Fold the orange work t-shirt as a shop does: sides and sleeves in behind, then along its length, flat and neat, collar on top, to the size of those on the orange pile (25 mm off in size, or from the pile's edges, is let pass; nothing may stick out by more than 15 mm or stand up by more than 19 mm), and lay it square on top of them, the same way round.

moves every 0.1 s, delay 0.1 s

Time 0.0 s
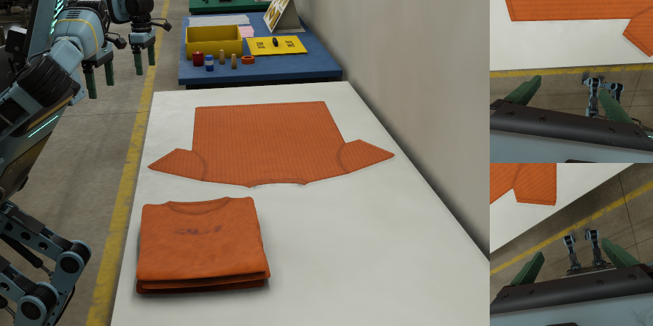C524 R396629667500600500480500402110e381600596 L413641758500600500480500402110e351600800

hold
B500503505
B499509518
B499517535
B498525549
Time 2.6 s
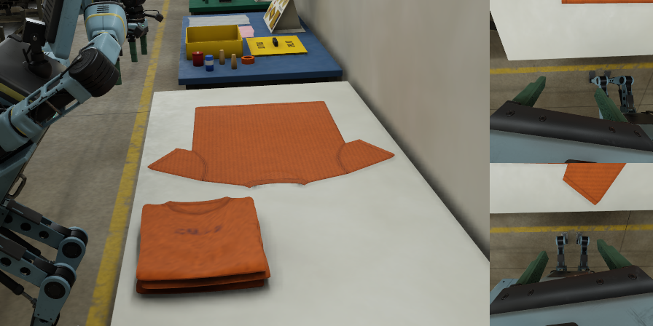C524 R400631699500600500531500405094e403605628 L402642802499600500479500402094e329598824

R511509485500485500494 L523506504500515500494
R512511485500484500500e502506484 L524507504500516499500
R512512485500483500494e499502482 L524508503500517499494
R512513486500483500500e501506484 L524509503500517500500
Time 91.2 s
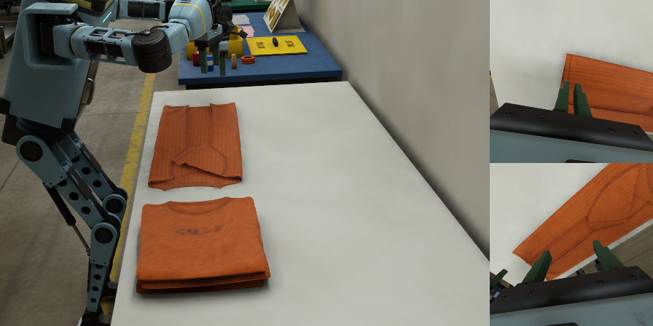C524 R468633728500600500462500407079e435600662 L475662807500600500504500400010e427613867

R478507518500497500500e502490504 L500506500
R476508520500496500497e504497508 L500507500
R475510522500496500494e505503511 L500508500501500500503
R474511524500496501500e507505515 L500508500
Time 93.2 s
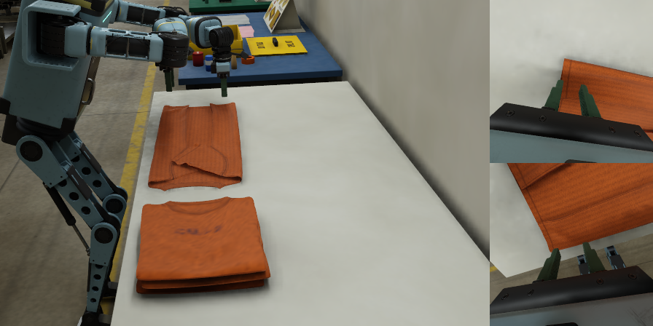C524 R428669790500600500495500400043e442613715 L476682807500600500504500400031e426622865

R496523523501496500497 L500508500500499500504
R498523518501496500500 L500507500
R499522514500497500500 L500506499
R499521512500498500500 L500506499
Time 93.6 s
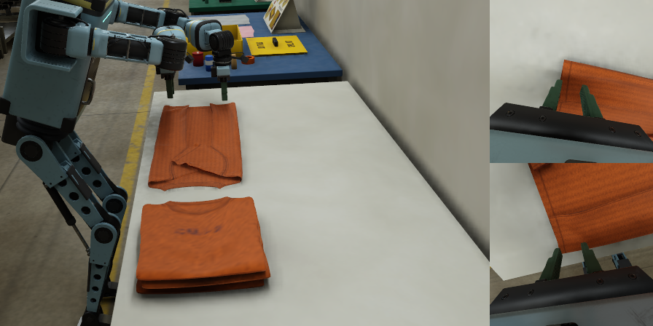C524 R427679800500600500501500400037e438619725 L476685807500600500505500400035e425623865

R499519510501498499500 L500505500
R500511505
hold
R500500500500500500500 L500500500
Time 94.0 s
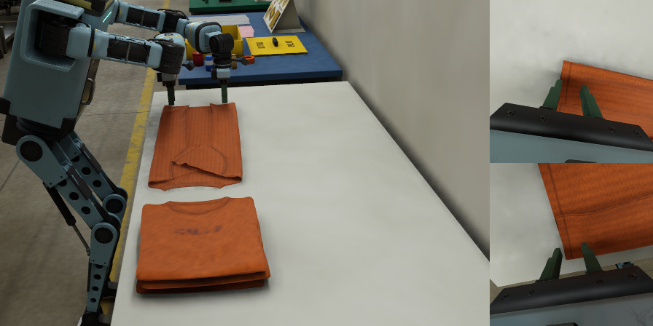C524 R427687804500600500504500400037e436622729 L476687807500600500505500400035e425624865

hold
R500500500 L500501500
R500502499 L500502500
R500504499 L500504499
R500506498 L500506498
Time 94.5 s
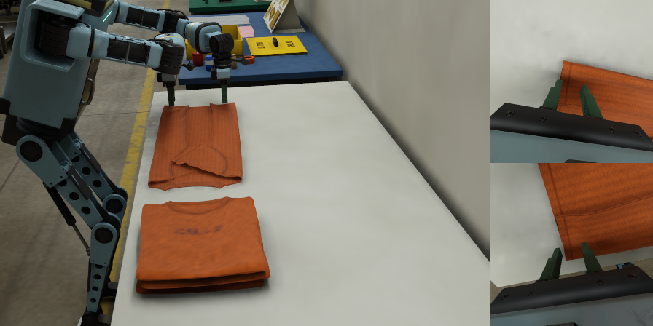C524 R427687804500600500504500400037e436623729 L476688807500600500505500400035e425624865

R500507498e501500499 L500507498
R500508498 L501508499
R500508498 L501509499
R501508497 L500508498
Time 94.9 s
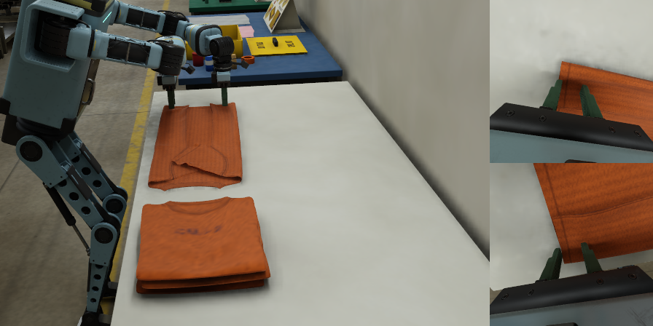C524 R427690804500600500504500400037e436623728 L476691806500600500505500400035e425626864

R501507497500500500497 L499507498
R500506498 L500506499
R500506499 L500505500
L500504500
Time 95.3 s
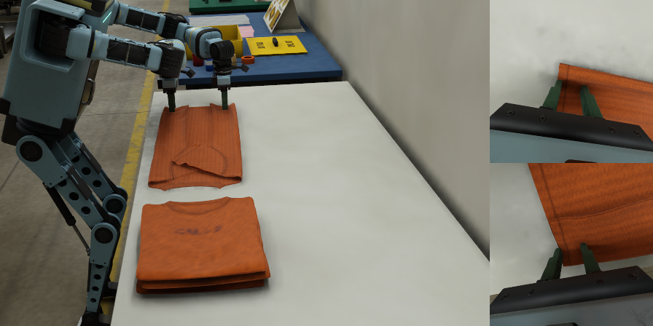C524 R427693803500600500504500400034e436625727 L476694805500600500505500400035e425627863

hold
hold
R500503499500500501497 L500503499500500501496
R500503498500500501492 L500503498500500501492
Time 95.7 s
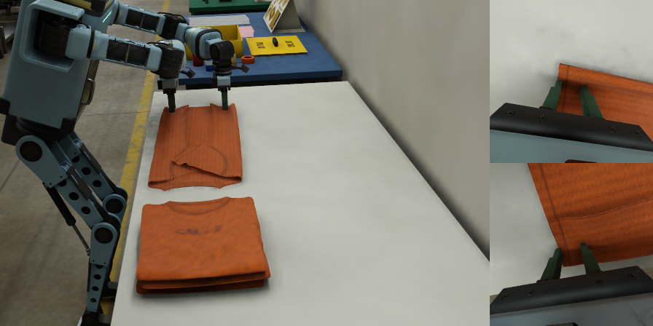C524 R427693803500600500504500400034e436625727 L476694805500600500505500400035e425628863

R500503497500500500504
R500503497500500500496 L500503498499500500495
R501503497499500500500 L500503498
R501503497499500500490 L500503498500500500495
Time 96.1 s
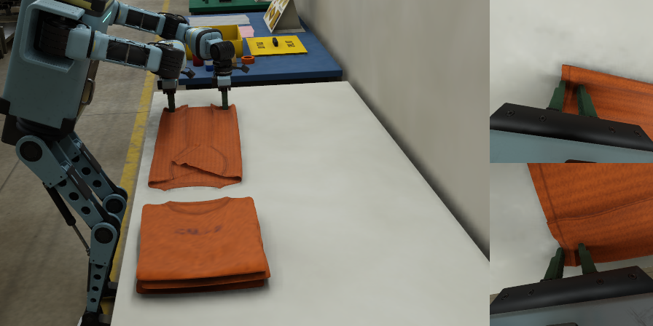C524 R427693802500600501504501400023e436625726 L476694805500600500505500400023e425628862

R501504497 L500503497
R501504497500500500496 L500503497500501500495
hold
R501504497500500500495 L500503498499500500496
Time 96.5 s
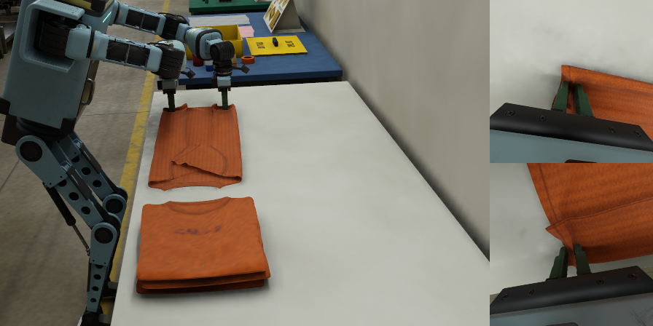C524 R427693801500600501505501400015e436625726 L476694804500600501504501400014e426628861

hold
R501504497499500500495 L500502498500500500497
R500504497 L500503497
R500504497 L500503497500500500495
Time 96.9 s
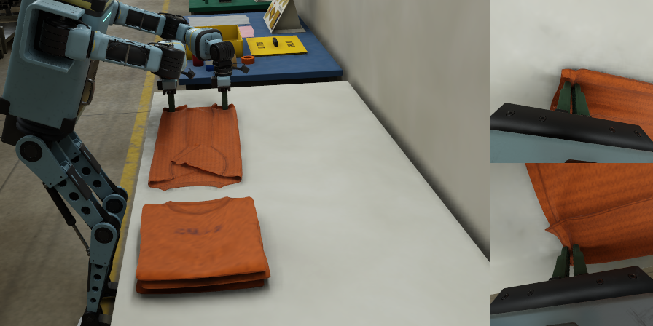C524 R427693800500600500505500400008e436625725 L476694803500600500504500400006e426628861

R501504496 L500502498
hold
L500503499
hold
hold
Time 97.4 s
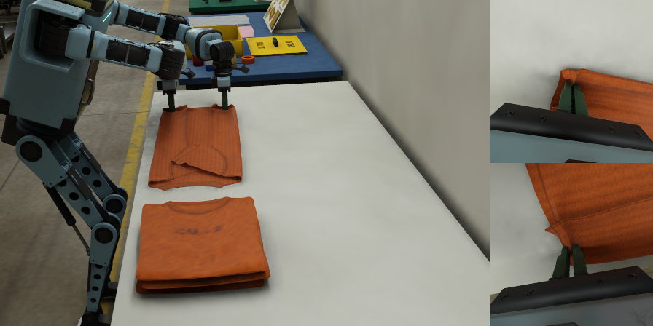C524 R427693800500600501505500400008e437625724 L476694802501600500504500400003e426628860

R500500498 L500499499
R500497497 L500496499
R501493498 L500492499
R501489499 L500488499
R500487499 L500486499
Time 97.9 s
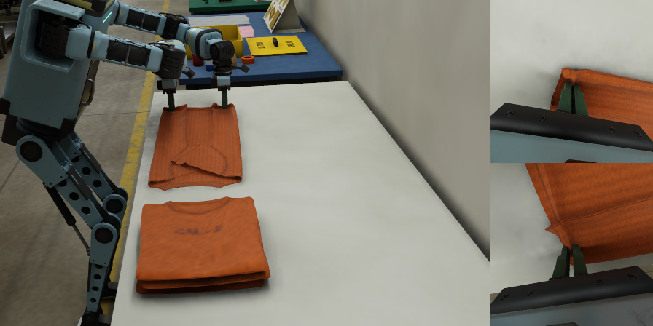C524 R427691799500600500505500400008e437625724 L476692802500600500504500400003e426627860

R500487499 L500487500e503491502
R500487499 L500488500
R500488499 L500489499
R500490500e502492500 L500490499
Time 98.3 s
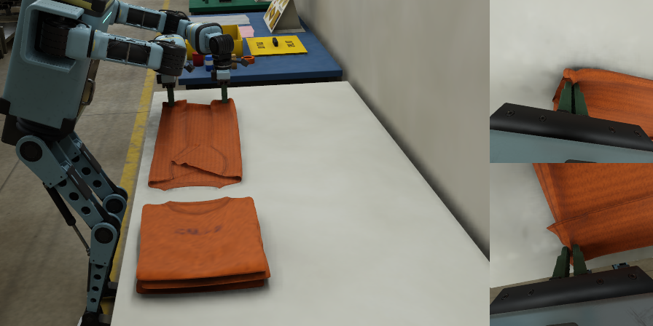C524 R427686799500600500505500400008e438622723 L476687802501600500504500400003e427624861

R500493500 L500492499
R499496500 L500495500
hold
hold
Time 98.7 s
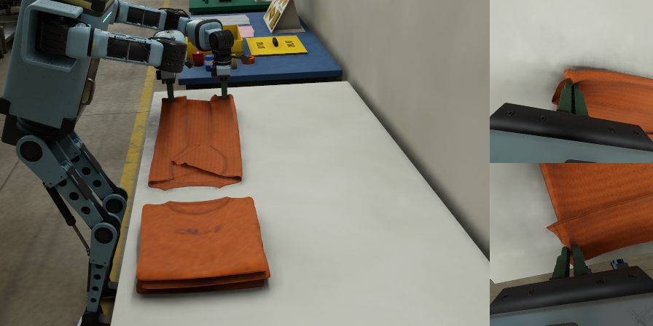C524 R427682798500600500505500400008e439620723 L476683801500600500504500400003e428623862

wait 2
R500500500
R500498500 L500499500
R500495501 L500495500
R500491501 L500491501
R500489501 L500489501
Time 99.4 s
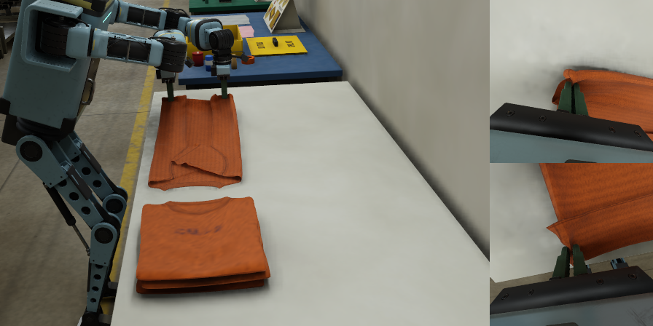C524 R427681798500600500505500400008e439619723 L476682801500600500504500400003e428622862

R500487501 L499488501
R500486501 L499486501
R499485502 L500485502
R500484502 L500484502
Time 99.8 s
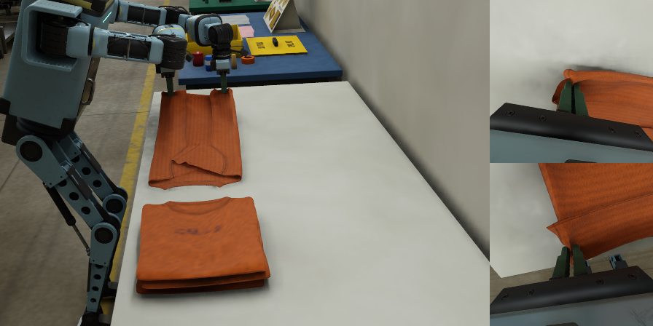C524 R427676799500600500505500400008e439617723 L476677802501600500504500400003e428620863

R500483502 L500483502
R500482502 L500482502
R500481502 L500481502
R500480502e502487502 L500480502
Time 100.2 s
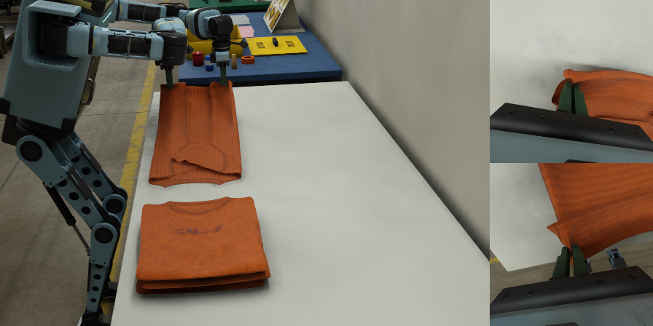C524 R427668800500600500505500400008e440613724 L476669803500600500505500400003e428617864

R500480502e502486502 L499480502
R500480502 L499479502
R499479502 L500478502e502486501
R499479502 L500479502
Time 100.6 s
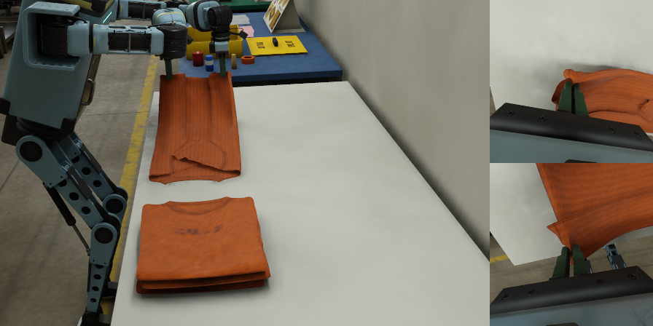C524 R427660801500600500505500400008e441608725 L476660803501600500505500400003e429613865

R500479502 L500479502
R500480502 L500480502
R500480502 L500480502
R500480502 L499481502
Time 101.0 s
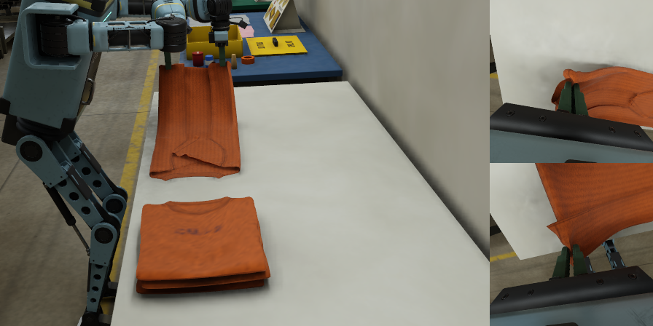C524 R427651801500600500505500400008e441603726 L476651804500600500505500400003e429608865

R500481502 L499481502
R500482502 L500482501
R500483502e500487502 L500483501e501488500
R500484501e500480501 L500483501e500482501
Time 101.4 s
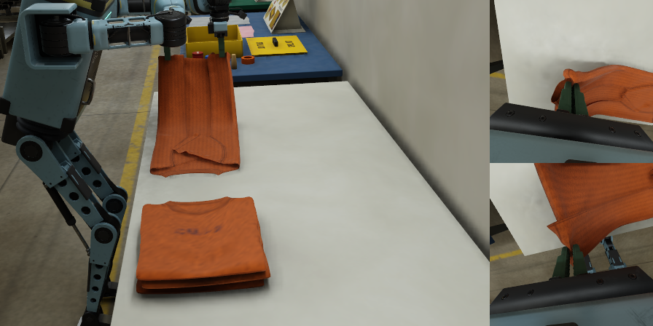C524 R427642802500600500505500400008e440599728 L476643805500600500505500400003e430604865

R500486501e499479500 L500485502e500482502
R500486501e499484501 L500486502e500487501
R500488501 L500488502500501501500e500491500
R500489501 L500489501e500490500
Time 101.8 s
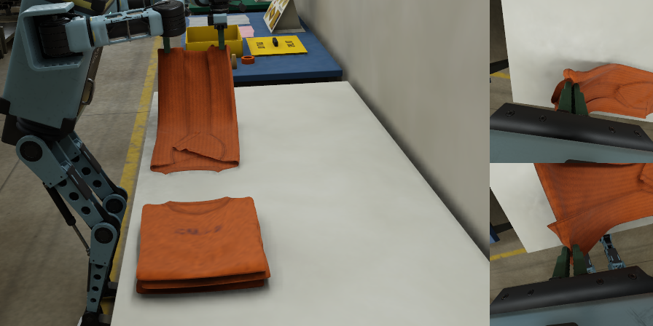C524 R427636803500600500505500400008e440591728 L476637806500600500505500400003e430598866

R500491501 L500492500500500500500e499491501
hold
L500498500
hold
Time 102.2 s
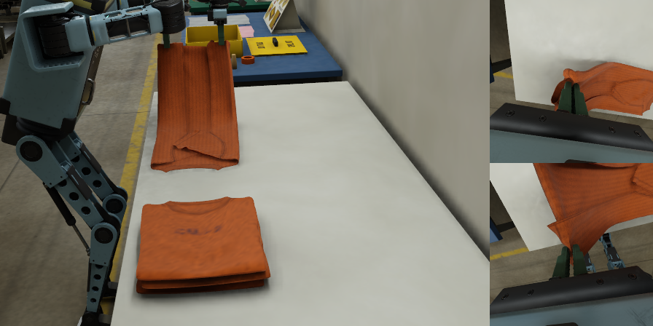C524 R427632803500600500505500400008e440589728 L476633806500600500504500400003e430594866

hold
hold
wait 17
B500498500
B500494500
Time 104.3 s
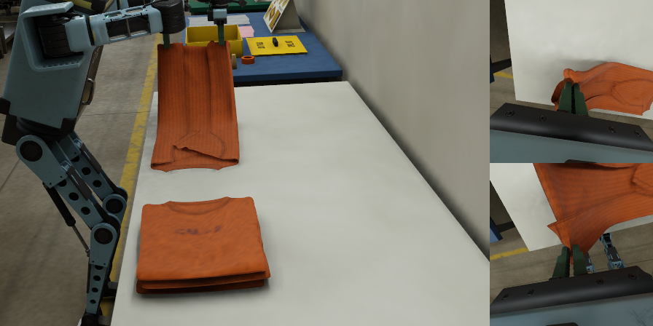C524 R427632803500600500505500400008e440589728 L476633806500600500504500400003e430595866

B500489500
B500484500
B500479500
B500476500
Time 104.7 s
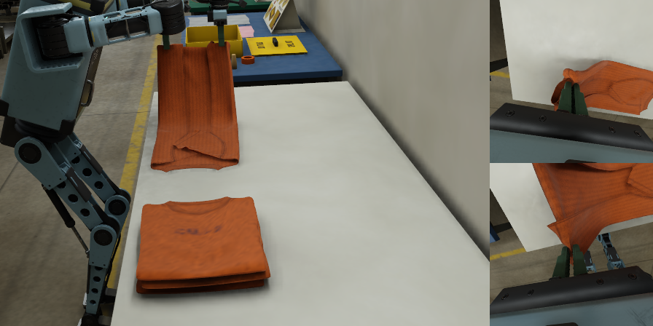C524 R427632798500600500505500400008e440589724 L476633801500600500504500400003e430595862

B500473500
B500469500
B499466500
B499465500
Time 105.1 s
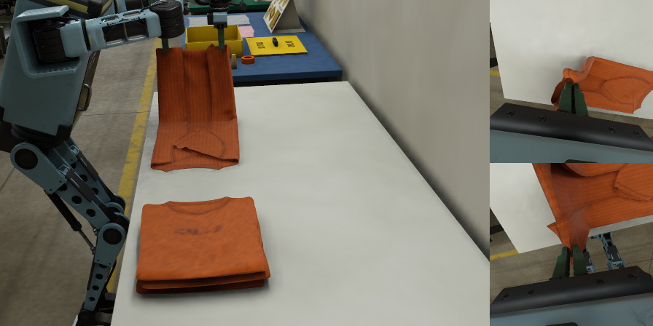C524 R427632786500600500505500400008e441589712 L477633789500600500504500400003e431595850

B500464500
B500462500
B500462499
B500463499
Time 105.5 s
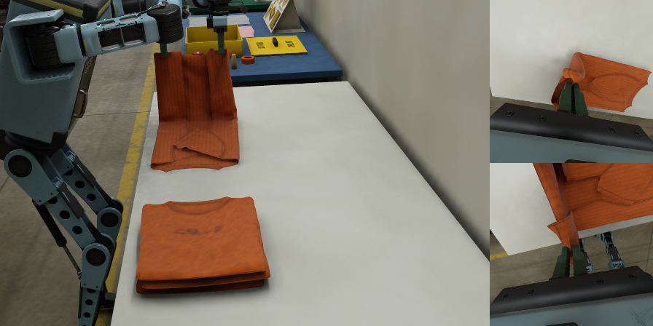C524 R428632770500600500505500400008e441589697 L477633773500600500504500400003e431595834

B500464500
B500466500
B500468500
B500471500
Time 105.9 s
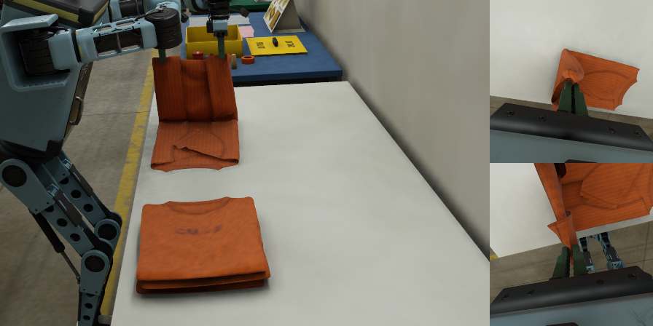C524 R429632754500600500504500400008e442589681 L478633757500600500504500400003e432595818

B500474500
B500478500
B500482500
B500487500
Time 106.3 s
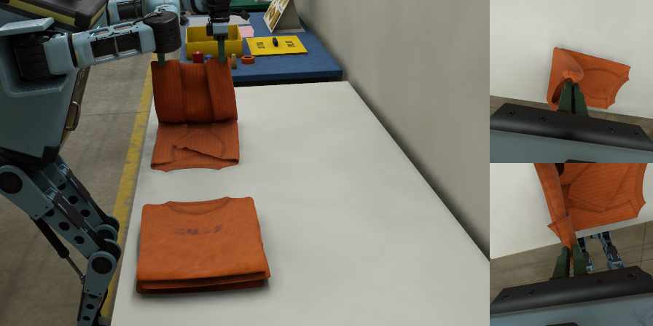C524 R429632743500600500505500400008e442589669 L478633746500600500504500400003e432595807

B500491500
hold
hold
hold
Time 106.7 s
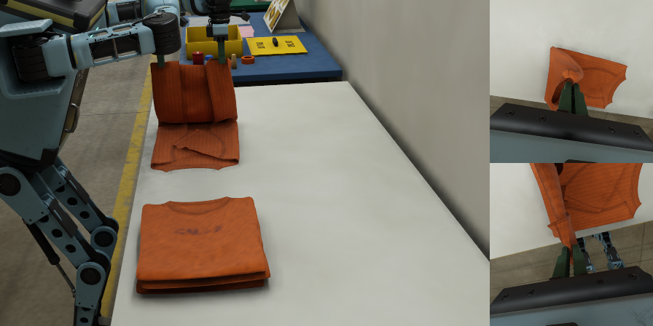C524 R429632740500600500505500400008e442589665 L478633743500600500504500400003e432595803

hold
hold
hold
hold
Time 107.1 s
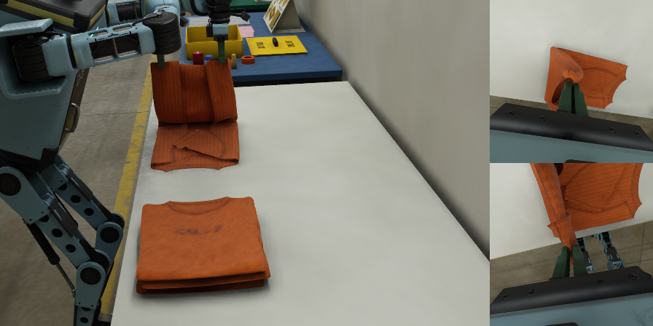C524 R429632740500600500505500400008e442589665 L478633743500600500504500400003e432595803

hold
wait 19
R500501496 L500501496
R501502491 L501502491
R501502488 L501502488
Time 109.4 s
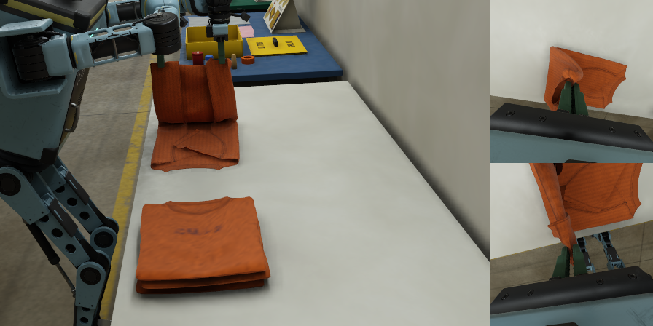C524 R429633739500600500505500400008e442589665 L478633742500600500504500400003e433595803

R501503487 L501502487
R501503487 L501503487
R501504487 L501504487
R501504486 L501505486
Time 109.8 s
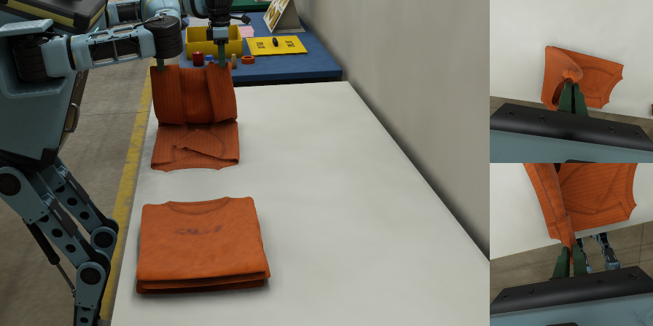C524 R430634734500600500504500400008e444591660 L479635736500600500504500400003e435595799

R502505485 L501505485
R502506484 L501505484
R501506483 L502506484
R501507483 L502507483
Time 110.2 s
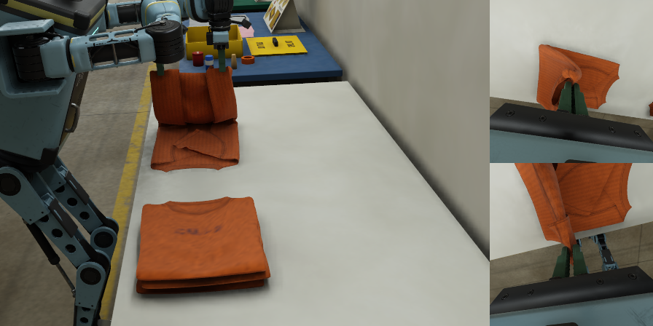C524 R430636727500600500505500400008e446592654 L479637730500600500504500400003e437596794

R501508483 L501508483
R501509483 L501509483
R501509483 L501509483
R502509483 L501509483
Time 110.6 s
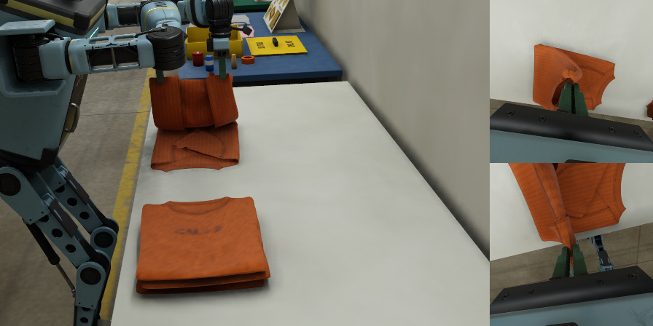C524 R430640720500600500505500400008e447595646 L479641723500600500504500400003e438598788

R502510483 L501511483
R501512484 L502513483e504502485
R501514484501500501500 L501514483501500500500
R501515484 L501514484
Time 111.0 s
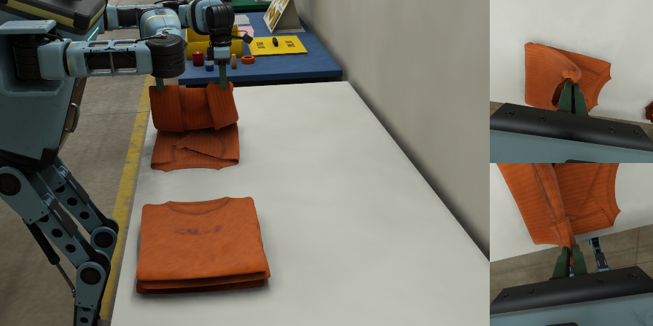C524 R431645713500600500505500400008e447598639 L480646715500600501504501400003e440600782

R501516483 L501516484
R501516484501500500500 L502516484
R501517485e498507481 L501517485501500500500
R501518486 L501518485
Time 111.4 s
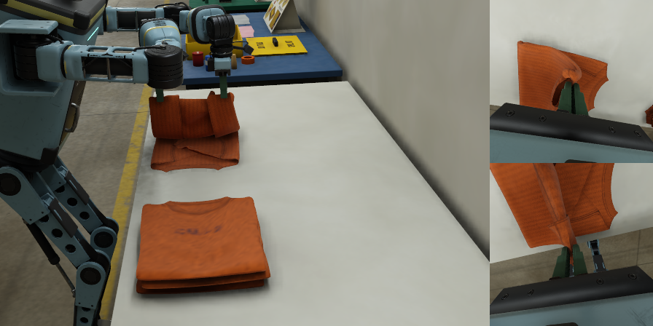C524 R431652706500600502504502400008e446603630 L480652709500600502504502400003e441602775

R501517486 L501518486
R501517487501500500500 L501517487
R501517488 L501517488501500500500
R501517488501500500500 L501517488
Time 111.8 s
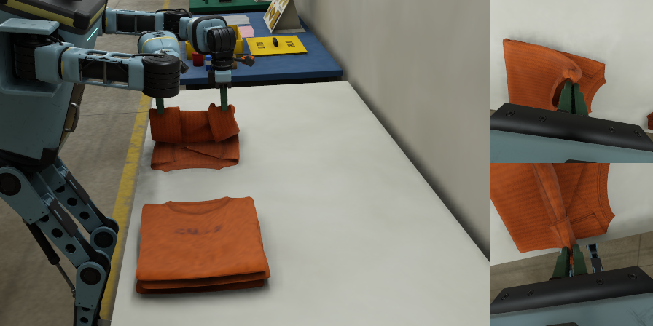C524 R431659700500600503504503400008e445606623 L480660703500600503504503400003e441606769

R501516489 L501516489
R501516490501500500500 L500516489501500500500
R501516490 L501516490
R500516491501500500500 L501516491
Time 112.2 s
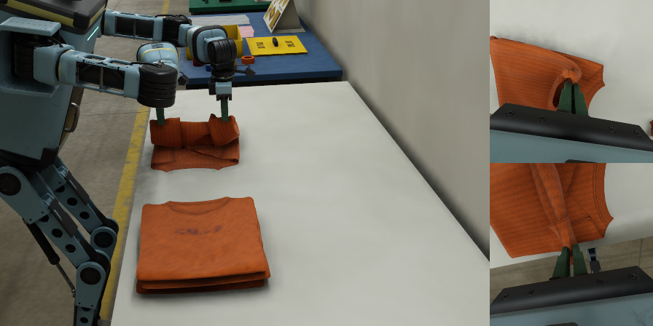C524 R431666695500600504504504400008e443611617 L480667698500600505504505400003e441609762

R500516492 L501516492
R501515492501500500500 L500515492501500500500
R501514493 L500514493
R501513493 L500514493
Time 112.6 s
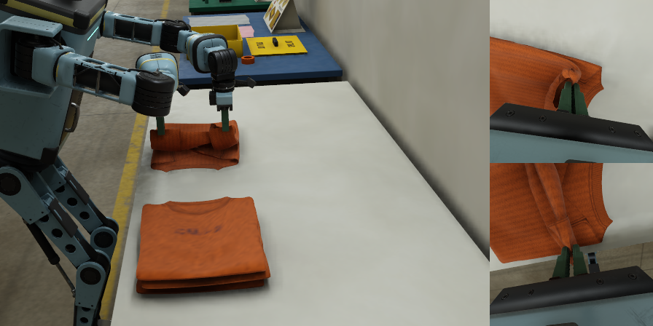C524 R432673691500600506504506400008e441615613 L481674694500600505504505400003e440613757

R500513494 L501513494501499500500
R500512495501500500500 L501512494
R500511495 L501511495e499501493
R501510495e498502495 L500510496
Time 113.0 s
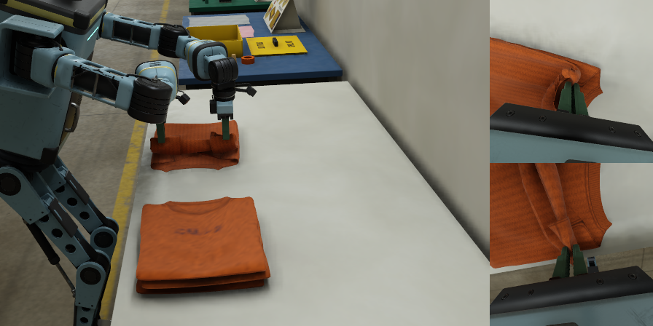C524 R432679689500600506504506400008e439618609 L481679692500600507505507400003e439615753

R500509497e499501496 L500508497
R500505499 L500505498
hold
L500500500
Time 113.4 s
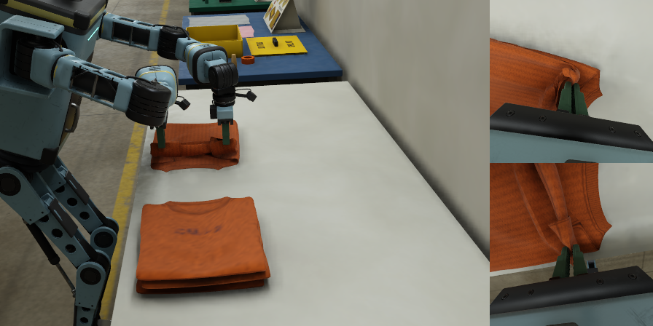C524 R432682688500600507504507400008e438619608 L481682691500600507505507400003e438616751

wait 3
R501502498501500500500 L500503498501500500500
R501505497502500500500 L500505497502500500500
R500507495502500500500 L500507495
R500508495502500500500 L501508495502500500500
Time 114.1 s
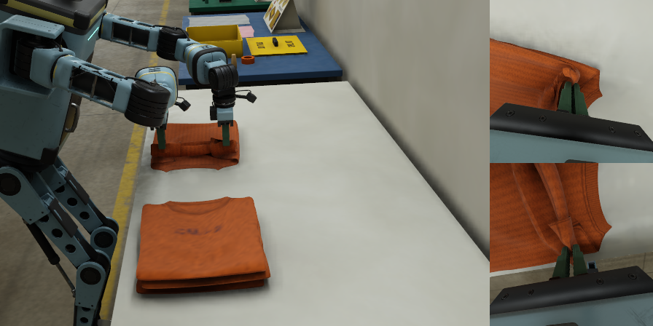C524 R432683687500600508504508400008e437620607 L481683690500600508505508400003e438617749

R500507496 L500508496
R501506496501500500512 L500506497502500500513
L500503498501500500500
R500501499
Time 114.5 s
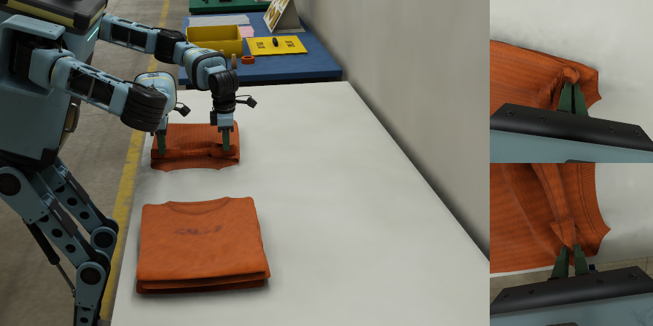C524 R432686685500600510504510401018e435621604 L481686688500599510505510401007e437618744

hold
hold
hold
hold
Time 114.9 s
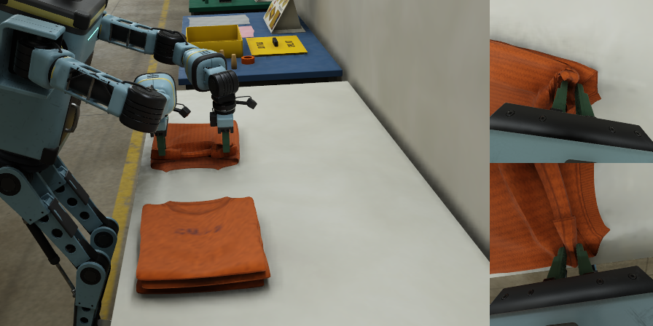C524 R432686685500599510504510401020e435621603 L481687688500599510505510401016e436618744

R500500498499500500500 L501500498498500500503
R500500495497500500500 L501500495496500500505
R501500493495500500500 L501500493495500500500
R501499492494500499504 L500499491494500499503
R501499490493500499500 L501498490493500499500
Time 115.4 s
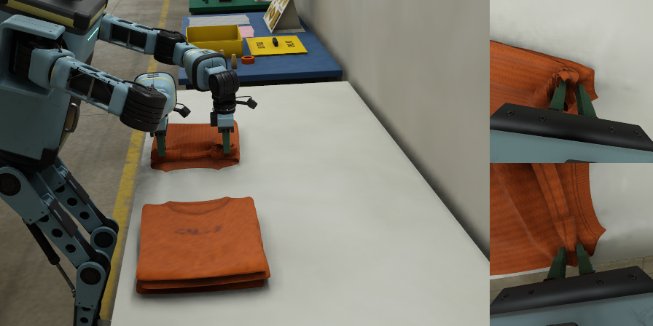C524 R432686683500600506504506400020e436621604 L481687686500600506504506400021e436618745

R501497488492500500504 L501497489493500500504
R501494488492500500500 L501494488493500500500
R501492489493500499500 L501491489493500499500
R500489494 L501488494
